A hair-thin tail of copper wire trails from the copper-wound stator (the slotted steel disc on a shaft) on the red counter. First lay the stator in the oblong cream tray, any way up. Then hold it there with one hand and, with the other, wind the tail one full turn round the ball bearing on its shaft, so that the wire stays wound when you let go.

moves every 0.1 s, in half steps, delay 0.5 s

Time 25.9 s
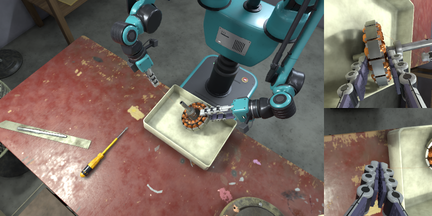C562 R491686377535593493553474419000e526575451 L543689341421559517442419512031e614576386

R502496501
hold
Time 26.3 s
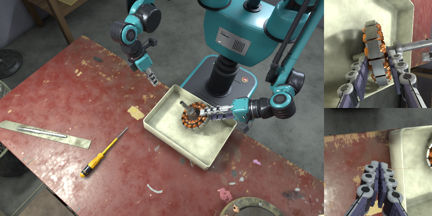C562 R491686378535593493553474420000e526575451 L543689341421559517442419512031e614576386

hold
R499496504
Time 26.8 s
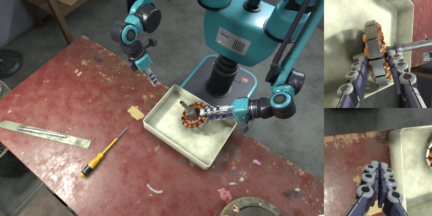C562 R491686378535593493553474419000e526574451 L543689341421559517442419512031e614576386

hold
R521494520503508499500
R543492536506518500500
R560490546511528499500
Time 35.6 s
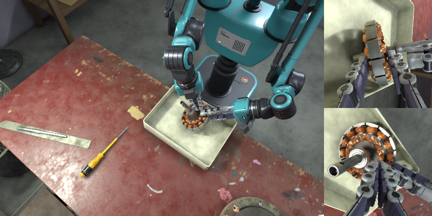C562 R532678345535593493594465501000e543576440 L543689341421559517442419512031e614577386

R499494502498498499513
R498492506500498500500
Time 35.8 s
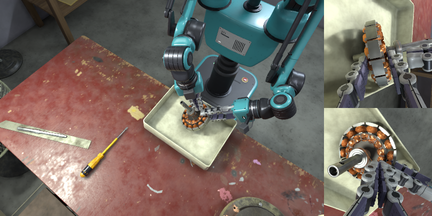C562 R532678345535594494594465500000e543576440 L543689341421559517442419512031e614577386

R496486511 L499496502500500500516
R492474512
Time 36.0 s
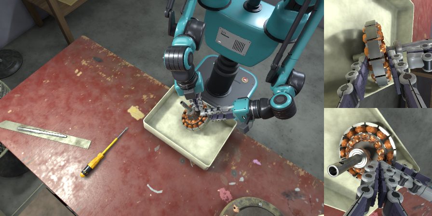C562 R532678345535594494594465500000e543576440 L543689341421559517442419512031e614577386

R485460514
R475440513
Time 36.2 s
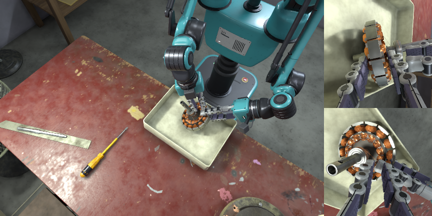C562 R532678345535593493594465500016e543576440 L543689341421559517442419512031e614576386

R468426514 L501496503
R463414517 L510490501
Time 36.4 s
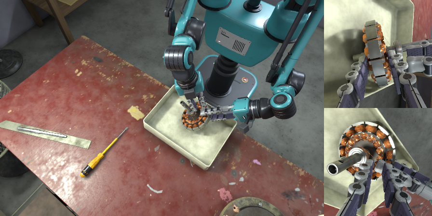C562 R532677345535593493594465501016e543576440 L543689341421559517442419512031e614576386

R460410518 L522480499
R466418518 L538468494
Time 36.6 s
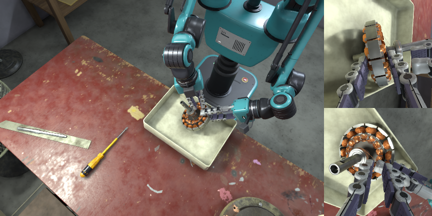C562 R531674346535593493594465501016e543574442 L543689341421559517442419512047e614576386

R474436514 L547454491
R484460509 L554436491
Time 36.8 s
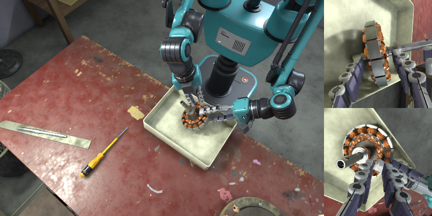C562 R528668347535594494594465501016e543572444 L543689341421559517442419512047e614576386

L551422492
L544426494
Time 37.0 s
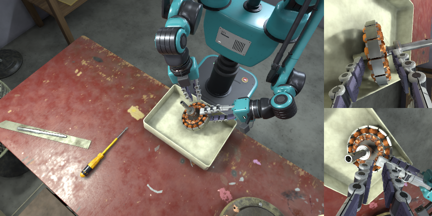C562 R526663348535594494594465501016e543571445 L544689341421559517442419512047e614576386

L533438496
L518462498
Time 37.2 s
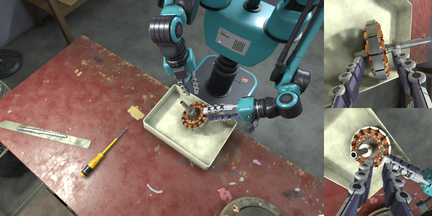C562 R523656350535594494594465501016e543569448 L547686340421559517442419512047e616575387

L506480500
hold
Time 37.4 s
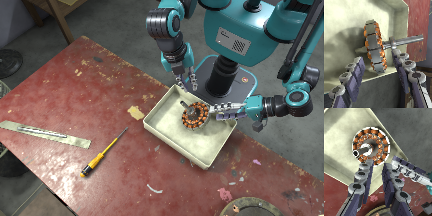C562 R521653350535593493594465501016e542568449 L552680339421559517442419512047e620571390

hold
hold
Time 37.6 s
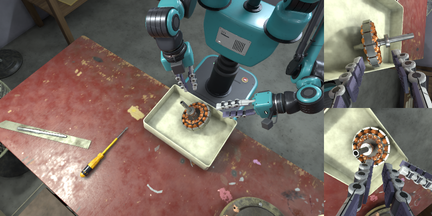C562 R521652350535593493594465501016e542568449 L556674339421559517442420512047e623567394

hold
hold
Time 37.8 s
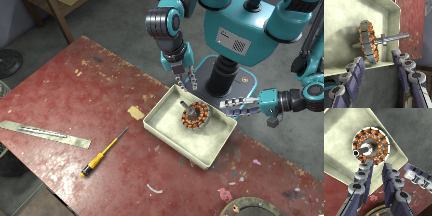C562 R521652350535593493594465501016e542568449 L558671338421559517442420512047e625565397

L499498504
R501496504
hold
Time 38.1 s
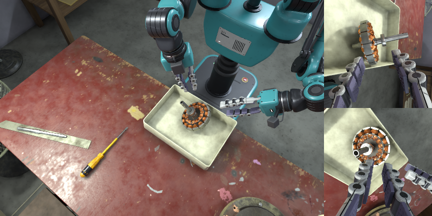C562 R521652350535593493594465501016e542568449 L558671338421559517442419512047e625565397

hold
R499498504
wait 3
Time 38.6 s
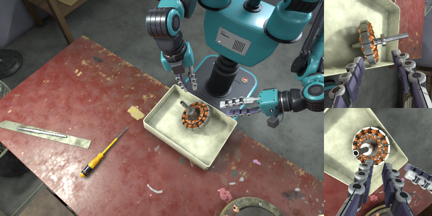C562 R521652350535593493594465501016e542568449 L557671338421559517442419512047e625565397

hold
hold
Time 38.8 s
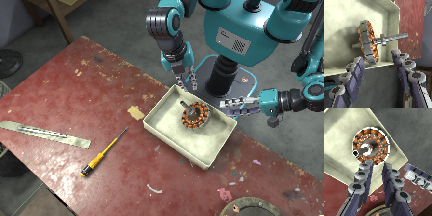C562 R521652351535593493594465501016e542568449 L557671338421559517442419512047e625565397

hold
hold
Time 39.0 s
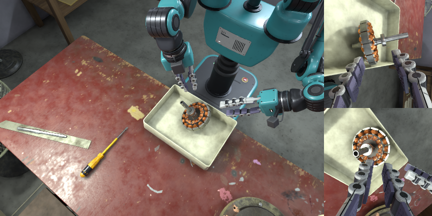C562 R521653351535593493594465501016e542568449 L557671338421559517442419512047e625565397

hold
hold
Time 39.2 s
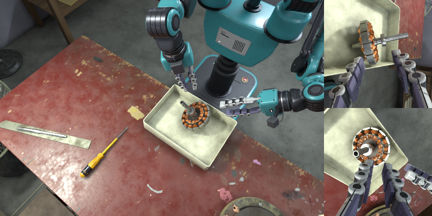C562 R521653351535593493594465501016e542568449 L557671338421559517442419512047e625565397

hold
hold
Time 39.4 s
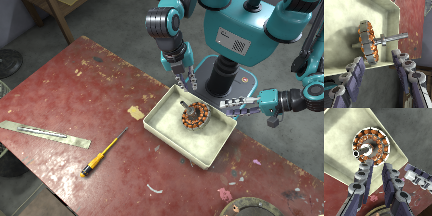C562 R521653351535593493594465501016e542568449 L557671338421559517442419512047e625565397

done
